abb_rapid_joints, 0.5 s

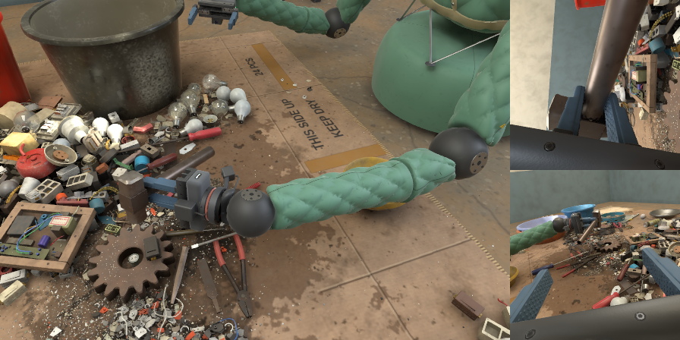R joints 13 24 -1 104 96 -62 117, 776 -229 284, 44 89 -7, 89 -44 8, 110. L joints 30 17 -3 68 95 -40 1, 1032 309 193, 81 -59 -2, 12 19 -97, 26. Torso joints 45. Camera 975 826 700, -21 -69 -69, -95 31 -2
T_ROB_R: MoveAbsJ [13.0,23.6,-1.0,104.4,95.9,-61.8,116.6], vmax, fine, tool0;
T_ROB_R: g_MoveTo 110.0;
T_ROB_L: MoveAbsJ [30.5,16.6,-3.4,68.2,95.0,-40.2,0.8], vmax, fine, tool0;
T_ROB_L: g_MoveTo 25.6;
Set_torso [44.8];

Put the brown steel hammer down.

T_ROB_R: MoveAbsJ [13.0,23.6,-1.1,104.4,95.9,-61.8,116.5], vmax, fine, tool0;
T_ROB_L: MoveAbsJ [35.7,23.6,-21.1,71.4,71.2,-46.3,17.8], vmax, fine, tool0;
T_ROB_L: g_MoveTo 0.2;
